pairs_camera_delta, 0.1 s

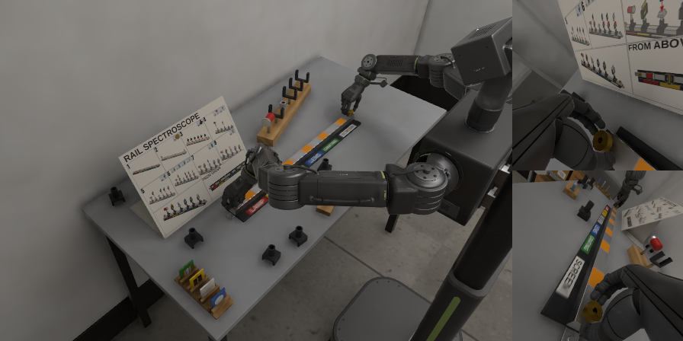R 387 -243 1746, 0 71 71, -80 43 -42, 30, tips 13 18 104, 20 60 105, 6 61 105, -8 34 55, -18 33 50. L -70 107 1401, 0 70 71, 89 -33 32, 30, tips 12 -18 105, 20 -61 105, 6 -60 105, -8 -34 55, -18 -33 50. Base. Camera 1113, -1 -71 -71

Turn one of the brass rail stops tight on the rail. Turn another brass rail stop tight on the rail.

R: position x=-1 y=+0 z=+0 rotation rx=-0.1 ry=+0.4 rz=+0.3 grip=-5 thumb thumb_x=+0 thumb_y=+4 thumb_z=+0 index index_x=+0 index_y=-4 index_z=+0 middle middle_x=+0 middle_y=-5 middle_z=+0 ring ring_x=+0 ring_y=+1 ring_z=+0 little little_x=+0 little_y=+0 little_z=-1 | L: position x=+0 y=+0 z=+0 grip=-7 thumb thumb_x=+0 thumb_y=-5 thumb_z=+0 index index_x=+0 index_y=+5 index_z=+0 middle middle_x=+0 middle_y=+4 middle_z=+0 ring ring_x=+0 ring_y=+0 ring_z=+0 little little_x=+1 little_y=+0 little_z=+0
